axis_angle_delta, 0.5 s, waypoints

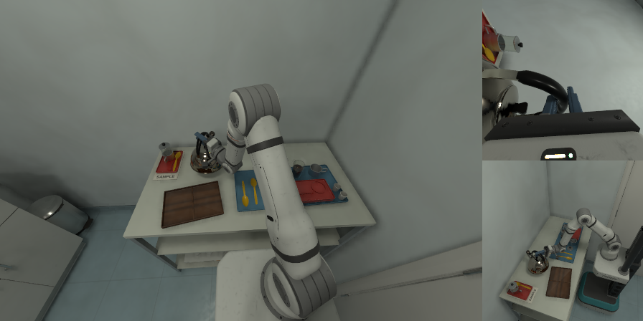R 630 315 1096, 68 71 18, -25 0 97, 18. Base. Camera 5 146 1571, 69 -4 -72, -6 -100 0

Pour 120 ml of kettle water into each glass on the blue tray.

position: -0.3 5.1 -3.8; rotation: -0.11 -0.35 0.93 13.5; gripper: 0.0
base: 0.0 0.0 0.0
